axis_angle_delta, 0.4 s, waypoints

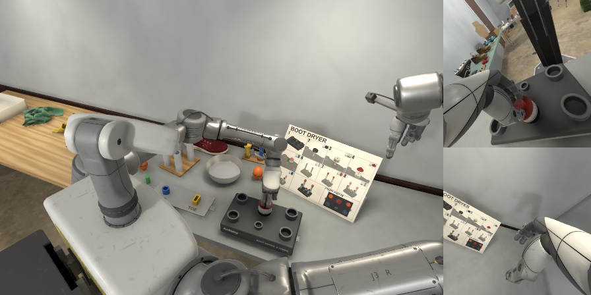R 721 -292 518, 0 0 -100, 100 -8 0, 69, tips 12 8 134, 26 93 135, 7 94 135, -11 43 71. L 624 40 130, 0 -1 -100, 82 58 0, 19, tips 16 -33 134, 26 -68 135, 7 -68 135, -11 -44 62. Base. Camera -64 -377 993, 58 55 -60, 69 -73 -1

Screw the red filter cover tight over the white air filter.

right position: 0.0 -0.1 0.0; gripper: 7.0; thumb: 0.0 0.0 0.0; index: 0.0 0.0 0.0; middle: 0.0 0.0 0.0; ring: 0.0 0.0 0.0
left position: -0.1 -0.1 -0.1; rotation: 0.01 0.00 -1.00 52.3; gripper: 0.4; thumb: 0.2 -2.4 -0.8; index: -0.2 1.1 -0.3; middle: 0.0 1.1 -0.4; ring: 0.0 -0.1 -0.1
